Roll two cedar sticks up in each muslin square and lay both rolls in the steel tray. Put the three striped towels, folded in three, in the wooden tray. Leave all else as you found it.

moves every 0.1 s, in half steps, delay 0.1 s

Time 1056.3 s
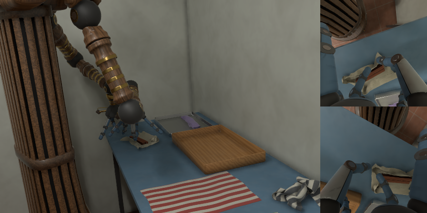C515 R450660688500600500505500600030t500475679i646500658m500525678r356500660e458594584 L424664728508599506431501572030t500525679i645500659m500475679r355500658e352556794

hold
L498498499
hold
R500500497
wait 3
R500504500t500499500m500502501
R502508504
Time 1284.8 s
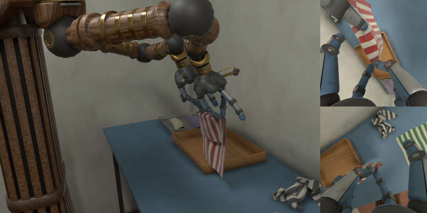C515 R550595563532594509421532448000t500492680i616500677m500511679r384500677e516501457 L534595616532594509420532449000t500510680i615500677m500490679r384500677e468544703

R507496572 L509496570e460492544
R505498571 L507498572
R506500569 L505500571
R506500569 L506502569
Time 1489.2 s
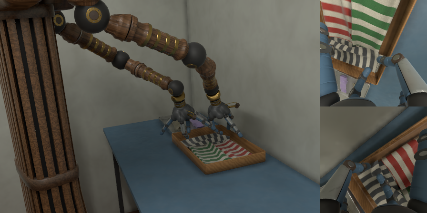C515 R578663696527594520415533459033t500474679i646500658m500526678r354500657e527541598 L522653674518596522477525406032t500526679i646500657m500474679r354500657e434553724

R495496507 L459450506497500501500e478484536
R495496507497500501500 L449456507e472488537
R495496507 L447458507499500502500
R494498505 L447460507
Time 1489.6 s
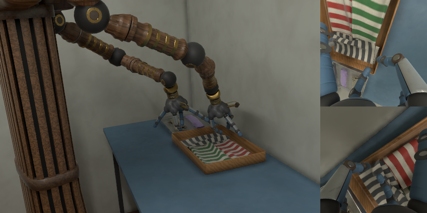C515 R577663698526595519415532459033t500474679i646500658m500526678r354500657e526541601 L510642676518596520476524406032t500526679i646500657m500474679r354500657e427550733

R496498502498502499500 L444460508499500502500
R497498505 L445460506497500501500e467486533
R495498507 L447460507e469482532
R497500505498500499500 L447460507499500502500e468486529
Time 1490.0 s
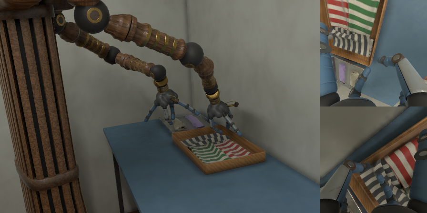C515 R577663699527595518414532459033t500474679i646500658m500526678r354500657e525542603 L500634677519596518476523406032t500526679i646500657m500474679r354500657e419547741

R497500505 L445462506498500503500e468486529
R495498504498500499500 L445462506
R497496505 L445460506499500502500
R497498505 L446460504497502501500
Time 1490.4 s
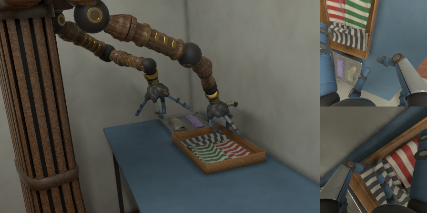C515 R577663701527595516414532459033t500474679i646500658m500526678r354500657e524542606 L486624679519597516475521405032t500526679i646500657m500474679r354500657e411545748

R495500504498500499500 L445460506e466482525
R497498505498502499500 L448462505498500503500e470480523
R497498505 L459468503e476486517
L472478502e485490511
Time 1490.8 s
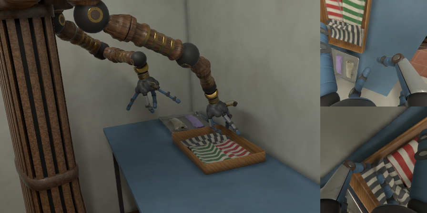C515 R577663703528595515414531459033t500474679i646500658m500526678r354500657e522542609 L477617680518597515475519405032t500526679i646500657m500474679r354500657e403541753

L486490500
L495496497
L499498497500500500500
hold
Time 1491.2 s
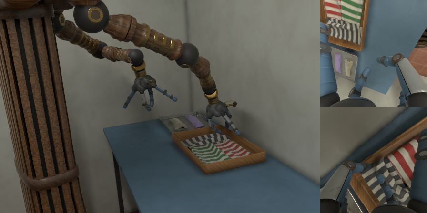C515 R577664703528595515414532459033t500474679i646500658m500526678r354500657e521542609 L475615681518597515475519405032t500526679i646500657m500474679r354500657e402540754

hold
hold
L498500496
R498496496 L499500494
hold
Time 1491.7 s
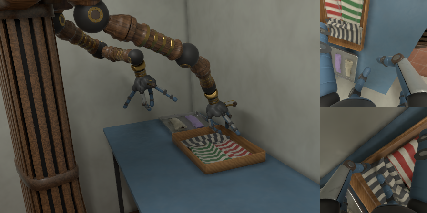C515 R577663703528595515414532459033t500474679i646500658m500526678r354500657e522542609 L475616680518597515475519405032t500526679i646500657m500474679r354500657e402541754

hold
L499498497
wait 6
R487496494 L493498507
R475496490 L488496518497500501500
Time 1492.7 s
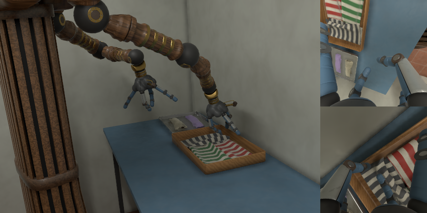C515 R576663702528595515414532460033t500474679i646500658m500526678r354500657e522542608 L475615680518597515475519405032t500526679i646500657m500474679r354500657e401541754

R463494487e512492489 L484494528
R454494483 L478494536496500499500
R451496483 L477494540496500499500e446478526
R449496482 L477494540496500499500
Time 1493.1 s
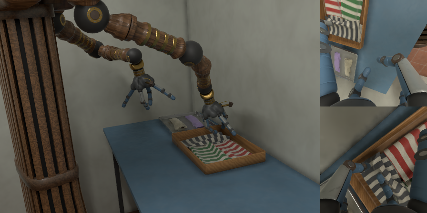C515 R568663700528595515414532460033t500474679i646500658m500526678r354500657e527539602 L471615688518598512475516405032t500526679i646500657m500474679r354500657e390537759

R449496482 L477492537494502501500
R452498482 L477492540
R451498483 L477494540497500501500
R451496483e505496493 L478494539496500499500e449478514
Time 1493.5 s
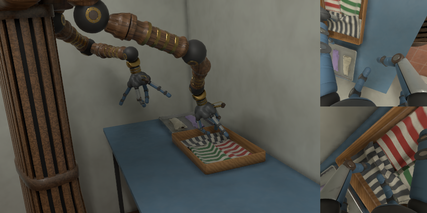C515 R557663696528595515414532460033t500474679i646500658m500526678r354500657e529539597 L467613697518598508474513404032t500526679i646500657m500474679r354500657e377534763

R451496483 L478492539494500501500
R451498483 L478494539494500501500
R452502482 L478494539
R453506480 L478492539497502501500
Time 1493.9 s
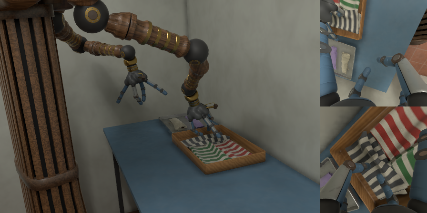C515 R546662693528595515414532460033t500474679i646500658m500526678r354500657e530538594 L462612706518598504473509404032t500526679i646500657m500474679r354500657e365529765

R458516481 L478492539496502499500e455476506
R464522482 L480494537496500499500e458476505
R478524490 L482494529497500501500
R495522497 L486496520497500501500
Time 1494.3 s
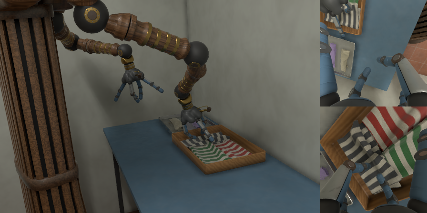C515 R537666690528595515414532459033t500474679i646500658m500526678r354500657e529542593 L457611715518598501473506404032t500526679i646500657m500474679r354500657e355525766

R502512497 L494498508
hold
R499498497
hold
